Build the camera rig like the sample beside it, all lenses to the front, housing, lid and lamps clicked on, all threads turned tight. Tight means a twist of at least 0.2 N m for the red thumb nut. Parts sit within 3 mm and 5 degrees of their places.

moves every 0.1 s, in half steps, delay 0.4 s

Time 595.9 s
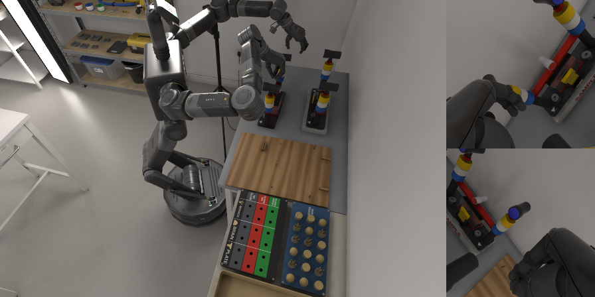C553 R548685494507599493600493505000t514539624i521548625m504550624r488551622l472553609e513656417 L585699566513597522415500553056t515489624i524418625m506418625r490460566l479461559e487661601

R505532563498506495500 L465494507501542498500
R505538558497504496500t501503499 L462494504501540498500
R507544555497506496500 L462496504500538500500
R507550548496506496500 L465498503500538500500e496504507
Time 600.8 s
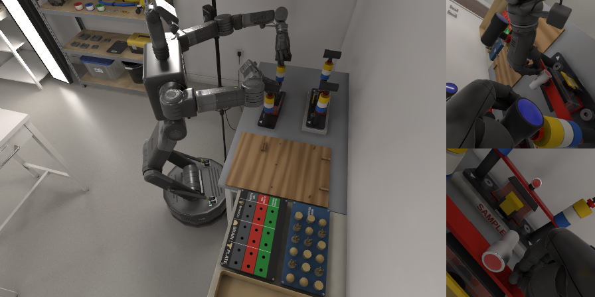C553 R556749528516597482598481489000t511549620i520544622m503552626r488551622l472553609e522685463 L570719572527596494522500597053t515488624i524419625m506419625r490460565l479461559e491681600

Rt504504498i504500501m500494498 Lt500496500i500505500m500504500
R495526491498500504500t503496501i505505502m500497499 Lt500496500i500505500m500504500
Rt502494502i502507503 Lt500496500i500505500m500504500
Lt500495500i500505500m500504500
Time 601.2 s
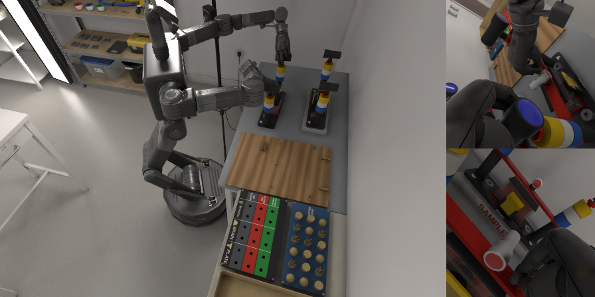C553 R556749529516597482598482489000t509548620i518544623m503553626r488551622l472553609e522685463 L570719572527596494522500597042t515482624i524426625m506426625r490460565l479461559e491681600

Rt502498501m501499500 Lt500495500i500505500m500504500
Lt500495500i500505500m500504500
Rt501498501 Lt500495500i500505500m500504500
Rt501498500i503508503 Lt499500500i500505500m500504500
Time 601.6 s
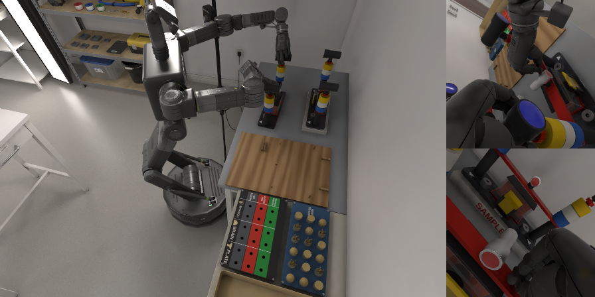C553 R556749528516597482598481489000t511544621i522543623m503552626r488551622l472553609e522685463 L570719571527596494522500597031t515478625i524432625m506431625r490460565l479461559e492681599

Li500505500m500504500
Li500500499m500504501
R494526499 Li500500499m500505500
Lt500499500m500505500
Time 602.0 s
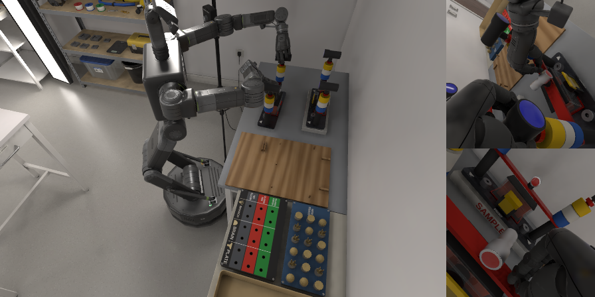C553 R556749528516597482598481489000t511544621i522543623m503552626r488551622l472553609e522685463 L570719571527596494522500597021t515474625i524438626m506436625r490460565l479461559e492681599

Rt500498501m500499499 Lm500506500
Lt501489498i499503499m500504498
Lt502473492i498511497m499510494r500500498l500500498
Lt504461483i497517493m499517489r500500497
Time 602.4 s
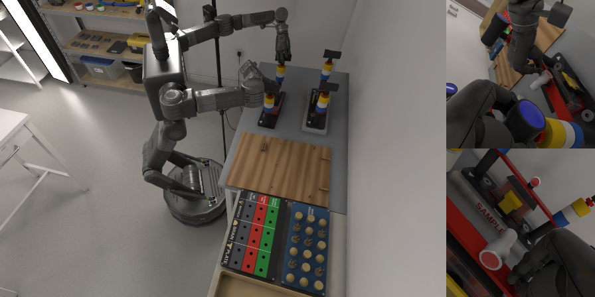C553 R556749528516597482598481489000t511544620i522543623m504552626r488551622l472553609e522685463 L570719571527596494522500597020t515475625i524439625m506441626r490460565l479461559e492681599

Lt505460481i497517493m498519489r500500497l501500497
Rt500498500i504509503 L500498500t504461481m497520488r500500497
L497494501t503462482r500500497l501499497
L498488499i498517493m496521488
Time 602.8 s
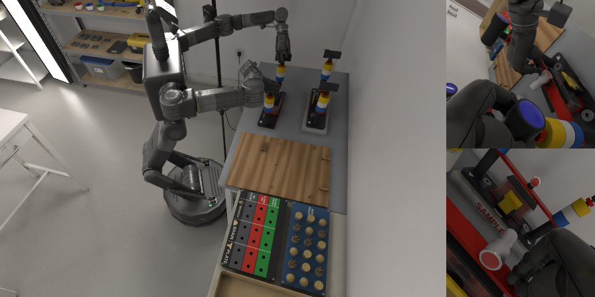C553 R556749528516597482598481489000t510544620i522543623m503552626r488551622l472553609e522685463 L570719571527596494522500597014t515471624i523441624m506442625r490459564l479461558e492681599

Rt500498501 L499482497r500499497l500500498
Rm500499500 L499476497l500500498
L496472498
L496468498t504463482m499520489r499499498l500499498
